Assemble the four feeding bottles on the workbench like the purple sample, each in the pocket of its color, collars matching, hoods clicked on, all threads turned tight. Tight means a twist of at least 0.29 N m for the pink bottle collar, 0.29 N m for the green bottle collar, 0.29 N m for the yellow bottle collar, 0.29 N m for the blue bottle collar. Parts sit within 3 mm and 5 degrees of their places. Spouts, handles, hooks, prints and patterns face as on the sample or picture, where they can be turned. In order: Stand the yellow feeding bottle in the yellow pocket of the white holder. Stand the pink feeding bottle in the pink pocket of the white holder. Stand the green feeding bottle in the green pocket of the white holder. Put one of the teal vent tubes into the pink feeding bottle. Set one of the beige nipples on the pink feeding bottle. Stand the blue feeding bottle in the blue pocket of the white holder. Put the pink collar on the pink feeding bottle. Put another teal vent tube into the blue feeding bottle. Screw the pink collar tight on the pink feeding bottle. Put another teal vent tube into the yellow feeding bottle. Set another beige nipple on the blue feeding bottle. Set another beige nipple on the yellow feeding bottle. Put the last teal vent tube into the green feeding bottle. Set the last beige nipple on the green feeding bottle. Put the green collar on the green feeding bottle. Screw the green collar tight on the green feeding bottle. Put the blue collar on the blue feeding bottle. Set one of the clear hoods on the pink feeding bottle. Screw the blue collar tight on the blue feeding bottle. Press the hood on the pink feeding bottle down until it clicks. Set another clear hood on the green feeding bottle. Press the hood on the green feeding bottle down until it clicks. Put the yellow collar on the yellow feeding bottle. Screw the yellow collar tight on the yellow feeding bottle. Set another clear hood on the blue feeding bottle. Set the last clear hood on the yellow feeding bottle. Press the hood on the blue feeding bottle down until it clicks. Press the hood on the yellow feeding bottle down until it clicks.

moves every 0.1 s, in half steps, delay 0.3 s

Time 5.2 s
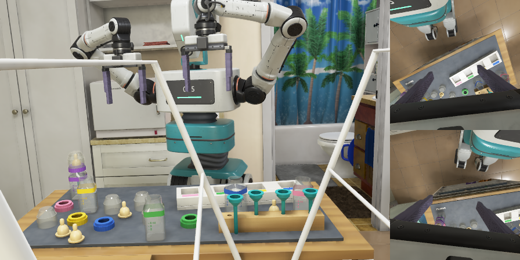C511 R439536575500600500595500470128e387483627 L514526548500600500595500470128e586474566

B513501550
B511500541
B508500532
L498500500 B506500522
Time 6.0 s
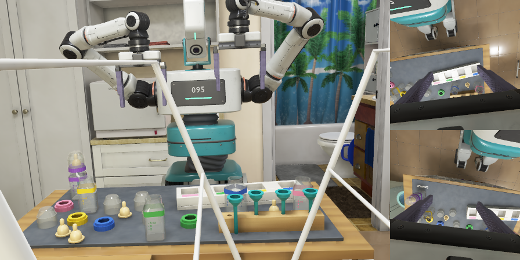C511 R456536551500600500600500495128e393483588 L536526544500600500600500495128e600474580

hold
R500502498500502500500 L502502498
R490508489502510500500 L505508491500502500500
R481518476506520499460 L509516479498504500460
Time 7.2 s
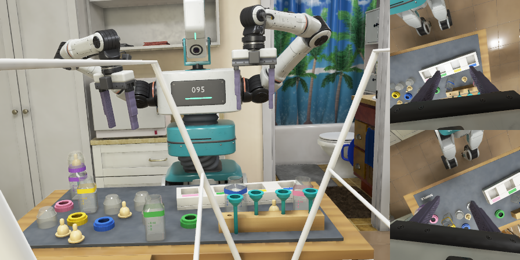C511 R438554530511598513575500434088e388493583 L546543522499600496599500483068e605484571

R437560424504566485500e482556484 L540560418494514501500e502536471
R442556431502562488500 L540560418494512501500
R459540449501546490500 L540560418494512501500
R476522469499528494500 L540560418494512501500
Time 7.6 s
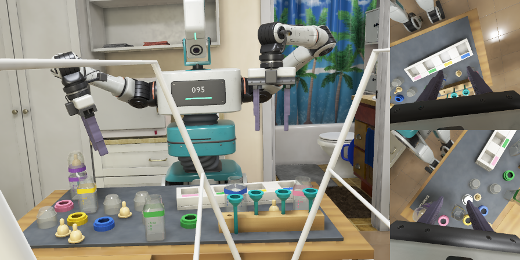C511 R423568513528596510532501405068e385504579 L555556504498600493596501473068e606492564

R490508483498512498500 L536556425494512501500
R497502494 L530550434494510501500e484530474
L522534451496506501500
R500500500500500500500 L512520470496504501500
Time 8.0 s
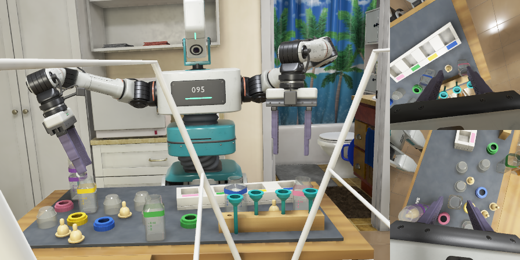C511 R417574505534594504509501400068e384508577 L562568488496600491594501466068e605499559

L504508485
hold
hold
hold
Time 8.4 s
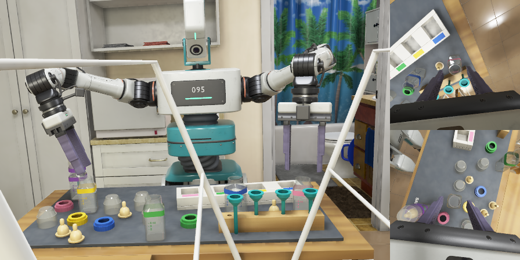C511 R417574505534594503508500400068e384508577 L567575479495599489592500461068e602505554

R502510500 L498508500
R502522500 L498520500
R502538500 L498538500
R502550500 L498550500
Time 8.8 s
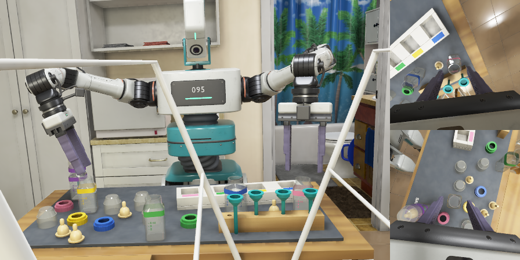C511 R417574505534594503508500400068e384508577 L567575478495599488592500461068e602505554

R500552500 L498550500
R500546500 L500544500e499510496
R500534500 L500530500e497506496
R500520500500500500477 L498518500500500500477
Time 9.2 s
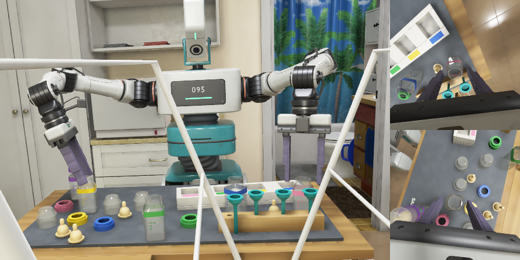C511 R417583505534594503508500400068e383511577 L566584479495599489592500461068e603508553

R498510500 L500510500
R500504500 L500504500
R500502500
hold
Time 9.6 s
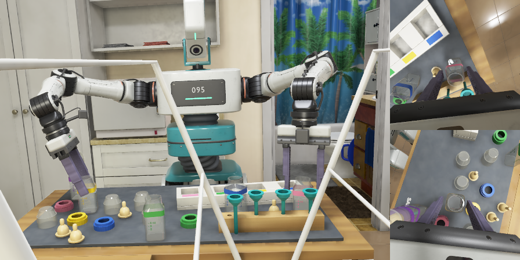C511 R417590505534594503508500400068e383514576 L566590479495599489592500461068e602511553

hold
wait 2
R502486500
R504470499
R514444500e505472505
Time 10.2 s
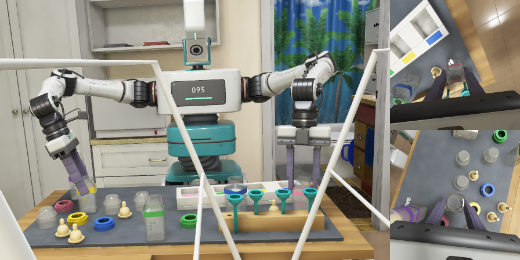C511 R417590505534594503508500400049e383515576 L566590479495599489592500461048e603511552

R527426503e509464505
R543432504e512468500
R561454506e514476496
R585476505e519478489
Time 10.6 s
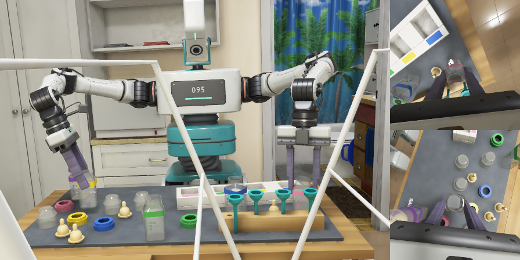C511 R418584505534594503508500400049e383512577 L566590479495599489592500461048e603511552

R604492506e524480483
R612500509500502500500e529482476
R612500509e535482473
R612498507e540482470
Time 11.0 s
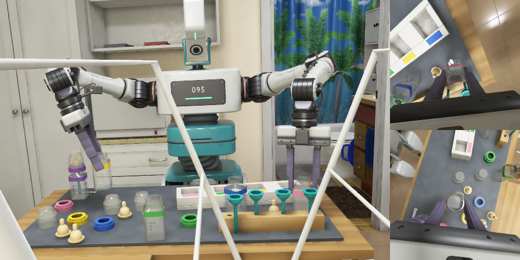C511 R435573506534594503508500400049e388504574 L566590479495599489592500461048e602511552

R612498507e546484468
R612502507e552484467
R612504509500502498500e556486466
R612504509e562488466
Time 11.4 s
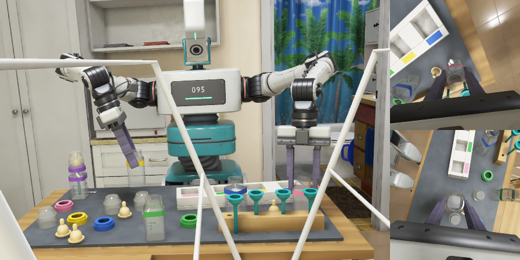C511 R460573508533594503507500400049e397500567 L566590479495599489592500461048e602511552

R612502507e568488467
R612502507e572492468
R612504507e577494472
R612504507
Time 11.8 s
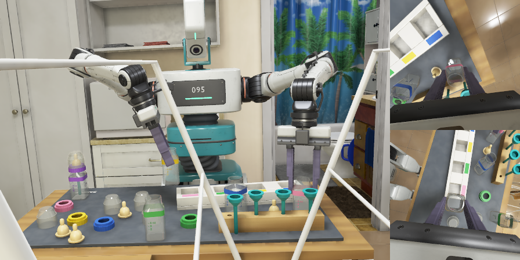C511 R482573510534594502506500400049e408498562 L566590479495599489592500461048e602511552

R612504509500502498500
R612504509
R610504508
R604506506
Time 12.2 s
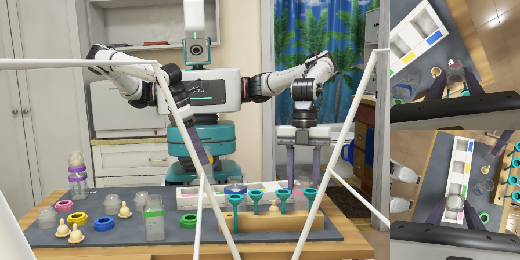C511 R509574512534594503506500400049e430497554 L566590479495599489592500461048e602511552

R592508506e583508499
R565508505e561506502
R539508503498502500500
R516504500
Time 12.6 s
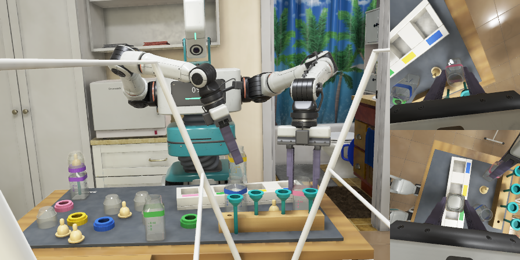C511 R531575513534594503506501400049e445499551 L566590479495599489592500461048e602511552

R504502499
hold
hold
hold
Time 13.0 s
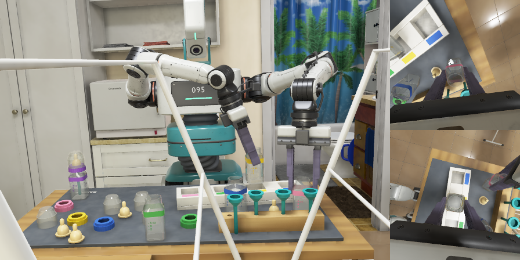C511 R541577514534594502505500400049e455500552 L566590479495599489592500461048e602511552

hold
R500510500
R502522500
R502534500
R500540500
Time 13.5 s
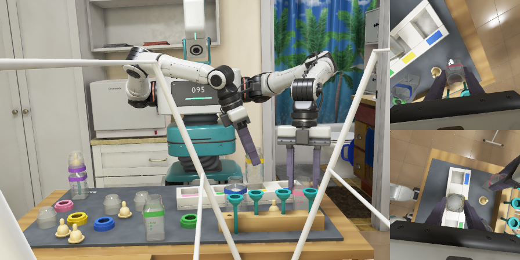C511 R541577514534594502505500400049e455501552 L566590479495599489592500461048e602511552

R500534500
R500522500
R500510500
R500506500500500500514
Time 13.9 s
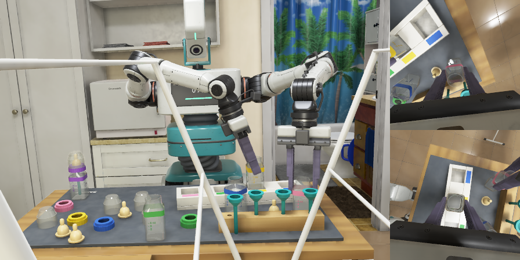C511 R541585514534594502505500400049e455504551 L566590479495599489592500461048e602511552

hold
hold
hold
hold
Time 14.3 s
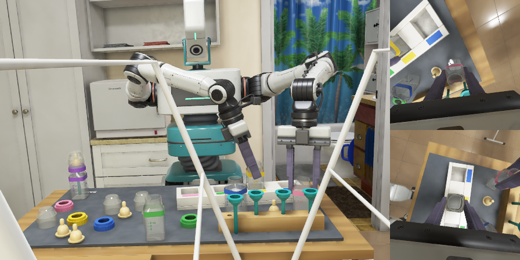C511 R541587514534594502505500400049e455505550 L566590479495599489592500461048e602511552

hold
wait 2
R500484500
R500466500
R498440498500502500500
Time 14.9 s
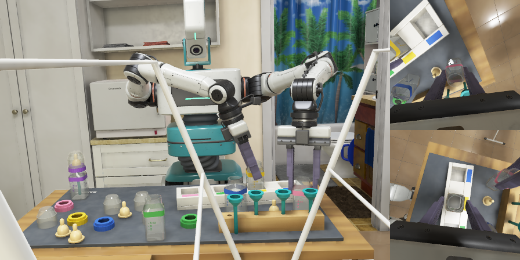C511 R541587514534594502505500400063e455505550 L566590479495599489592500461048e602511552

R493422495500504500500 L500498500
R478436483500514500500 L498486502500502500500
R457464467500526500505 L492470503500504500500
R433486448500540500500 L477448509500508500500
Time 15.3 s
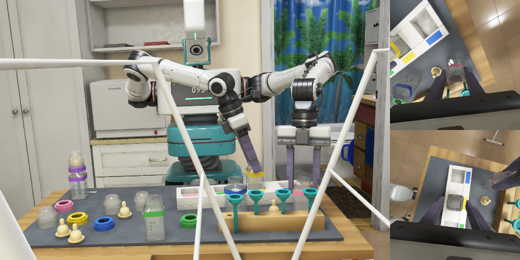C511 R541580514534594501504500400063e455502551 L566590479495599489592500461048e602511552

R414500433500552500500e453474510 L462430517500516500500
R405504426500558500500 L445424525500524500500
R405504424500560500500 L432426531502530500500
R405506424500560500500 L420434535502534500500e467464498
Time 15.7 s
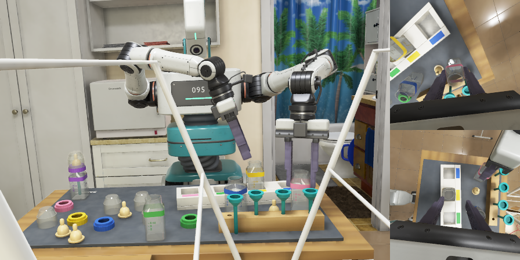C511 R532571507534594495485500401063e448496553 L564584480495599489591500458048e602508553

R405506424500560500500 L414440536500536500500e466466499
R403504426500560500500e473512495 L410450538500538500500e465474495
R405504426500560502500e472526488 L408458540500540500500e461478493
R405508424500560502500e480532485 L403476541500542500500e456486490
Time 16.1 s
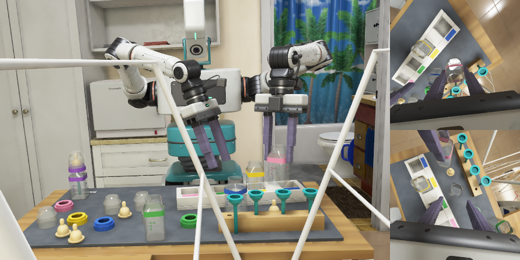C511 R511572490528594481443500418068e440492555 L549568486493599490580500439048e598501554

R407506425498558500500e490534485 L401496543502542500500e456492486
R410504429498556500500e500534484 L403518543502542502500e455504482
R419504434498552502500e512532484 L407534541500540502500e455512480
R441504451498538502500e516530486 L410548540500538502500e455518478
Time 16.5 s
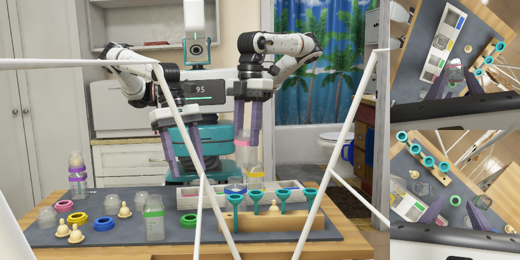C511 R490573474517594471413501452068e434497553 L529559495491599492557499418048e589496552

R464502470500522500500e509524491 L414556538500536502500e451524478
R484500488500510500500e503514496 L420554535500534502500e451524480
R496500497 L430548532500530500500
L451534523500522500500
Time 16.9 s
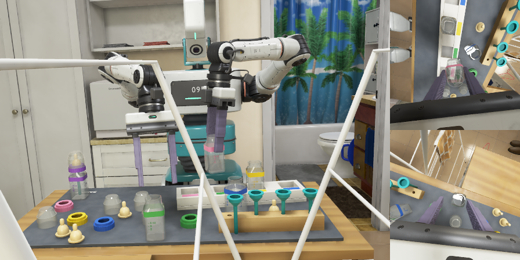C511 R473574460505594466401500487068e436504550 L508566504489599497530500404048e578498548

L469520512498514502500
L486508504
hold
L500500500
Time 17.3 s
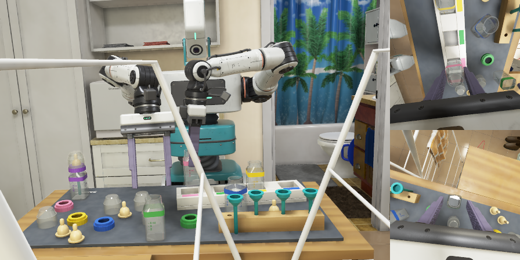C511 R470574458503594466400500492068e436506549 L493576511489599500508500400048e568503544

hold
R500502500 L502502500
R500510500 L502510502
R502522498 L500522502
R502540498500502500500 L500534500
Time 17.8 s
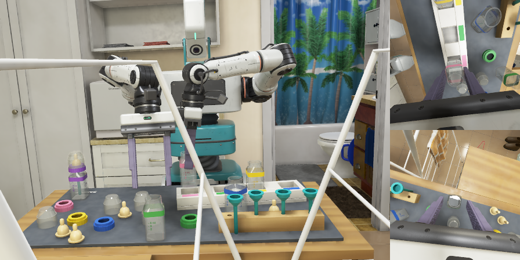C511 R470574458503594466400500491068e436506549 L491577511487599499505500400048e567503544

R500552498 L500542500
R498554500 L500534500
R500548500 L500522500
R500534500 L500510500e496498501
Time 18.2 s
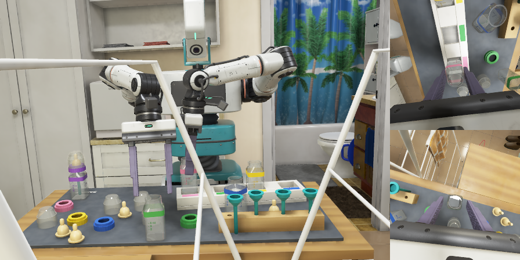C511 R471582458503594466400500492068e436510548 L491584512488599499505500400048e567507543

R500520500500500500478 L500506500500500500514
R500510500 L500502500
R500506500
hold
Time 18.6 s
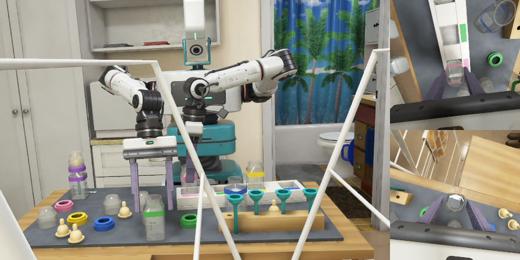C511 R470590458503594466400500492068e435513547 L491588512487599499505500400048e567508542

hold
hold
R500500500500500500496
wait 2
L500486500
L500466500
L500442498500498500500
